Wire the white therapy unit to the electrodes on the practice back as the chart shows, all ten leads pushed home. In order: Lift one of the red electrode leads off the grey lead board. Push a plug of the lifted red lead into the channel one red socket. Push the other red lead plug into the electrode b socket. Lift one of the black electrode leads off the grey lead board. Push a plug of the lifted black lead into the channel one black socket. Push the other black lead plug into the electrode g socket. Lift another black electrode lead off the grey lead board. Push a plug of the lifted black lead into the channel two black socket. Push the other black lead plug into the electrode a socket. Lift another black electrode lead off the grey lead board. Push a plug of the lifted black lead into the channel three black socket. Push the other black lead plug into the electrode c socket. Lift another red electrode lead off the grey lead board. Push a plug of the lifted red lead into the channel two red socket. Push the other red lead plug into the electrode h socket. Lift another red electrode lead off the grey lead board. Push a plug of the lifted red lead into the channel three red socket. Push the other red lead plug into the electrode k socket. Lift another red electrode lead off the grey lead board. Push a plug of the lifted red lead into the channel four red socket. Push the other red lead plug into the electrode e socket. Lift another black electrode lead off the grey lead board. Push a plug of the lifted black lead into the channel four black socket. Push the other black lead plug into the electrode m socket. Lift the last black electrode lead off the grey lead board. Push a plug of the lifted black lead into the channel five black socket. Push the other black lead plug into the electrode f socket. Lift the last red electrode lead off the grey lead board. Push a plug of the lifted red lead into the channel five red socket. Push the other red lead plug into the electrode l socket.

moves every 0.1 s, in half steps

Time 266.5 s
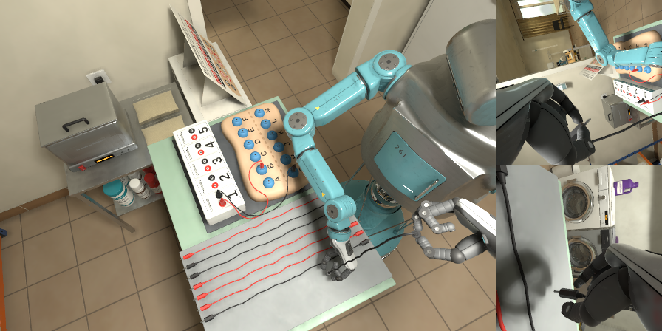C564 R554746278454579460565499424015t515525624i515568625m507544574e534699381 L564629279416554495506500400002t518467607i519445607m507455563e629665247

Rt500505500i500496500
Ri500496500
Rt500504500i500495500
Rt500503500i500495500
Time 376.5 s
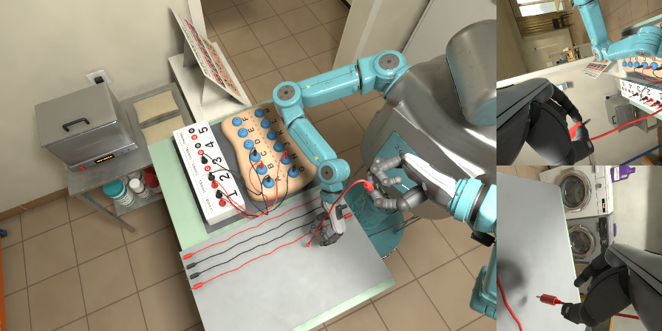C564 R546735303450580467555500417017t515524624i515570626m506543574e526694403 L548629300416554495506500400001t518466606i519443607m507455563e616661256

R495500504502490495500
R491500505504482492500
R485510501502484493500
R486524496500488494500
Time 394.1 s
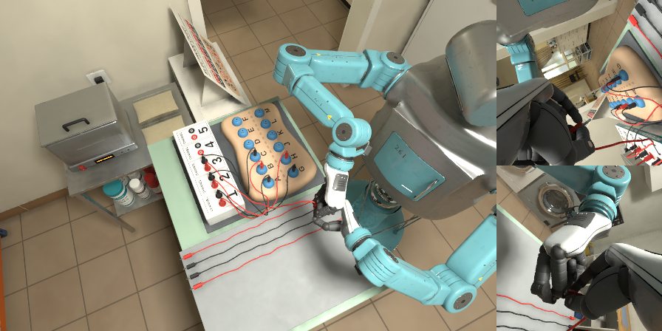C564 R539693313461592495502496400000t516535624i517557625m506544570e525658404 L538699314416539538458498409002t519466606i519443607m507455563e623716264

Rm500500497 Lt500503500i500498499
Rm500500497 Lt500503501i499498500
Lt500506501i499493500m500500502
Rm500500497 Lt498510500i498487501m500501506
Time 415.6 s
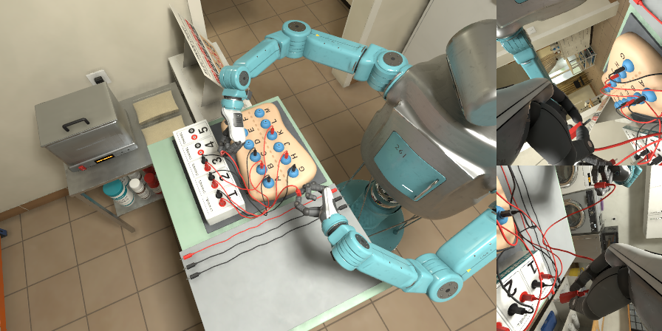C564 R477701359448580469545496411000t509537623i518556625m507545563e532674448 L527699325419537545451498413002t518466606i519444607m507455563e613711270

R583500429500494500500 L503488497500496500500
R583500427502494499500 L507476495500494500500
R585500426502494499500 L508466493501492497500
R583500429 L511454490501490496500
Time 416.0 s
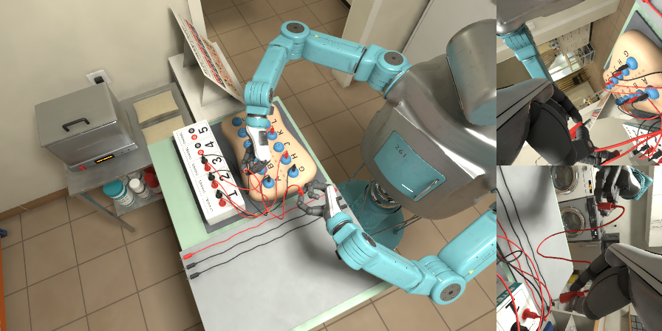C564 R495701343449580468549497413000t509537623i518556625m507545563e530672444 L528695324417538541455499411002t518466606i519444607m507455563e614709269

R583498429501496502500e484486459 L512446487499488496500e503466472
R585498428501494502500e482482449 L514440487499486496500e504460469
R585500426e482484443 L516438486501486496500
R583500429502496499500e483486432 L516436486501486496500
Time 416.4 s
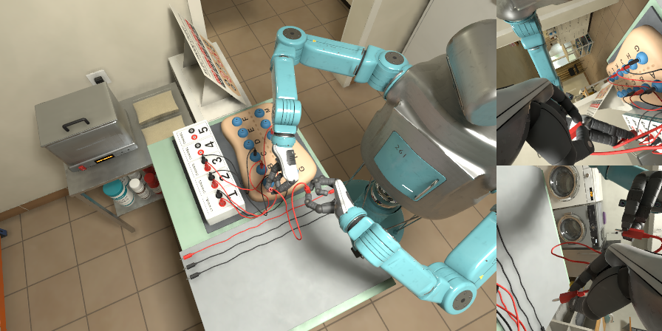C564 R512701328449580468551498414000t509537623i518556625m507545563e526669434 L531682321415541533464500407002t518466606i519444607m507455563e614702263

R583500429502494499500e485488425 L514436487499486496500
R581500429e488488424 L514436485498486494500
R578504433500496500500e492492422 L514436487500486494500
R566514445501496502500e497498429 L516436486501486496500
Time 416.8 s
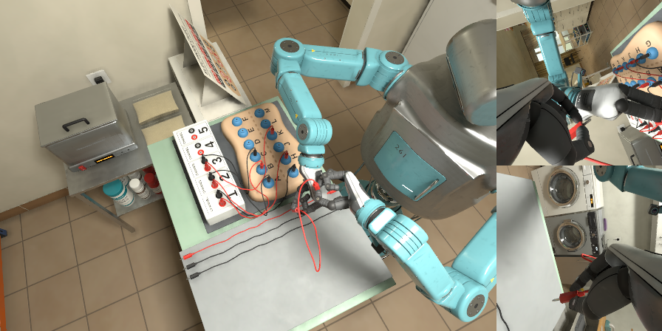C564 R530701312450580467554499416000t509537623i518556625m507545563e523666417 L534669317413544523474500403002t518466606i519444607m507455563e614692259

R548530460e499506448 L516438486501486496500
R524546479500498500500e500522468 L514436487499486496500
R510560492e498536488 L514436487499484496500
R502566499e497538499 L514436487501484496500
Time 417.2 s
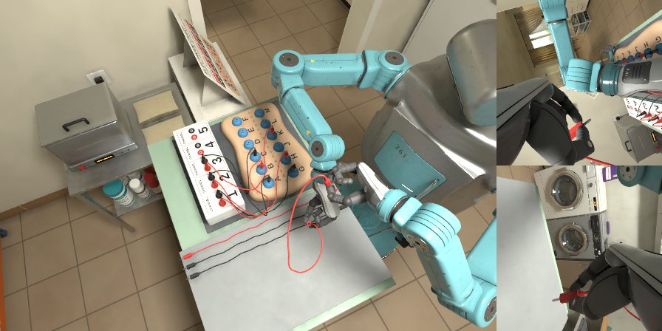C564 R536711307450580467555500417000t509537623i518556625m507545563e523670410 L538655314413547514485501401002t518466606i519444607m507455563e614682257

R500568500 L514436487501486496500
R500566500 L514436487498486494500
R500568500 L514438487498486494500
R500566500 L514440487499486496500
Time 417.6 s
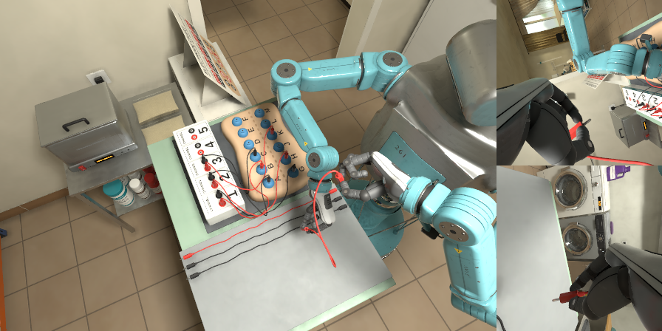C564 R536725307450580467555500417000t509537623i518555625m507545563e523679409 L541642311414551504495500400002t518466606i519444607m507455563e614670257

R498566501 L512442487501486496500
R500564500 L511450490501488496500
R500560500 L508460493499490498500
R500544500 L506472494500492500500
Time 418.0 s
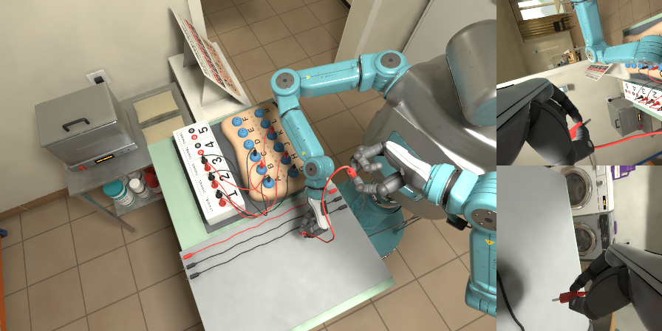C564 R536739307450580467555500417000t509537623i518555625m507545563e524688409 L543631308415553496504500400002t518466606i519444607m507455563e614660258

R500528500 L505482496500496500500
R500514500
L500498500
hold
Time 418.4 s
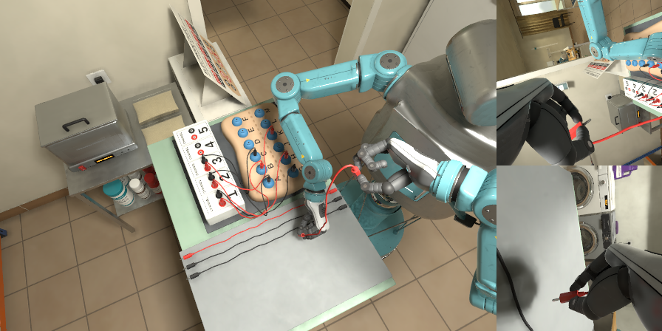C564 R536743307450580467555500417000t509537623i518555625m507545563e524691409 L544629307415553495506500400002t518466606i519444607m507455563e615658258

hold
hold
Rt508520493 Lt500488494
Rt504510497i501490496
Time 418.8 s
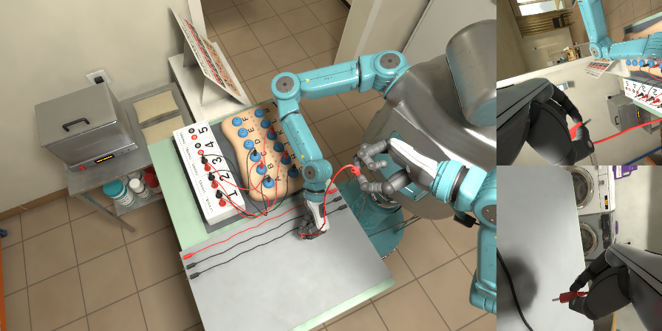C564 R536743307450580467555500417000t509536623i518555625m507545563e524691409 L544629307415553495506500400002t518466606i519444607m507455563e615658258

Rt500499500i500501500
hold
Rt500498500i500501500
Rt500498500i500501500
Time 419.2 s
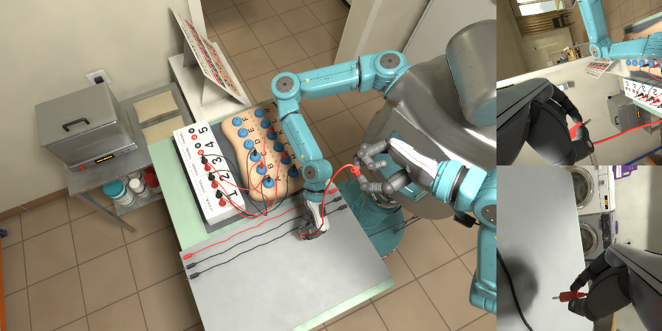C564 R536743307450580467555500417002t509534624i518558626m507545563e524690409 L544629307415553495506500400002t518466606i519443607m507455563e615658258

Rt500497500i500503500
Rt503491500i499510500m500499505
Rt504492501i498509500m500499506
Rt505494501i498507500m500500506
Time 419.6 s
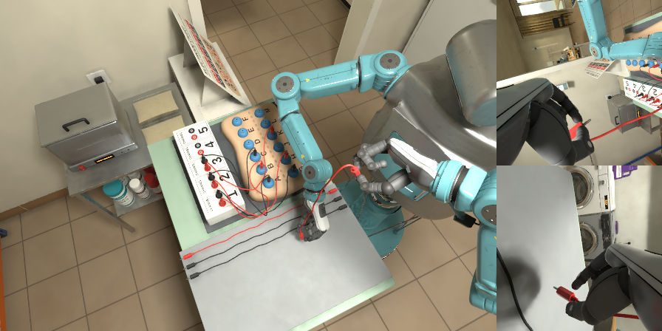C564 R536743307450580467555500417012t511527624i517565626m507544566e524690409 L544629307415553495506500400002t518466606i519443607m507455563e615658258

Rm500500506
Rt502500500m500500502
Rt502500500m500500502
Rm499500502
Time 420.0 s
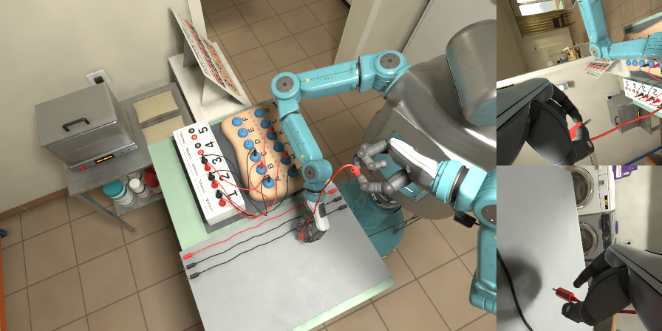C564 R536743307450580467555500417015t514525624i516568626m507544571e524690409 L544629307415553495506500400002t518466606i519443607m507455563e615658258

Rt501500500
Rm500500502
Rm500500502
hold
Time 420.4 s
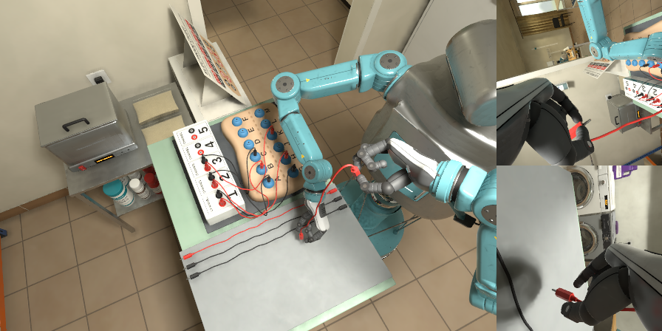C564 R536743307450580467555500417016t515525624i516568626m506543573e524690409 L544629307415553495506500400002t518466606i519443607m507455563e615658258

hold
hold
hold
hold
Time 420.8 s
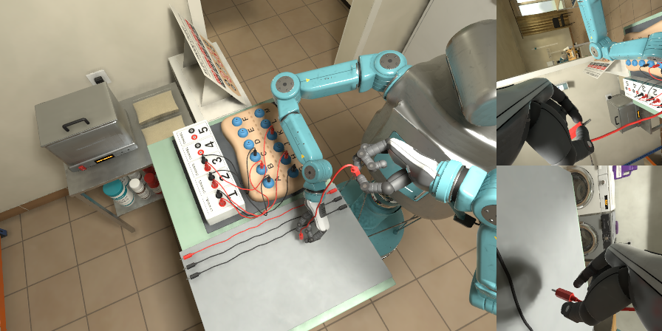C564 R536743307450580467555500417016t515525624i516568626m506543574e524690409 L544629307415553495506500400002t518466606i519443607m507455563e615658258

hold
hold
hold
hold
